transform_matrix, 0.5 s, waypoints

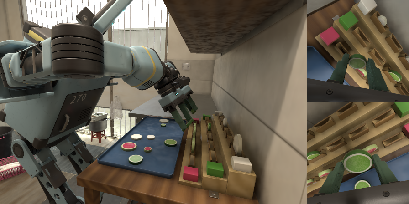R 591 -72 120, 56 -3 -83, -24 -96 -13, 57. L 607 180 114, 60 11 -79, 54 -79 30, 35. Base. Camera 619 -645 310, -25 94 -21, 96 27 3
right matrix: 0.793 -0.243 0.559 0.591 -0.277 -0.961 -0.026 -0.072 0.543 -0.134 -0.829 0.120; gripper: 0.057
left matrix: 0.585 0.541 0.604 0.607 0.608 -0.785 0.114 0.180 0.536 0.301 -0.789 0.114; gripper: 0.035
base: 0.000 0.000 0.000

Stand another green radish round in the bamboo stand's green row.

right matrix: 0.410 -0.034 0.911 0.663 -0.046 -0.999 -0.016 -0.167 0.911 -0.036 -0.411 0.109; gripper: 0.056
left matrix: 0.401 0.065 0.914 0.667 0.081 -0.996 0.036 0.133 0.913 0.060 -0.405 0.103; gripper: 0.033
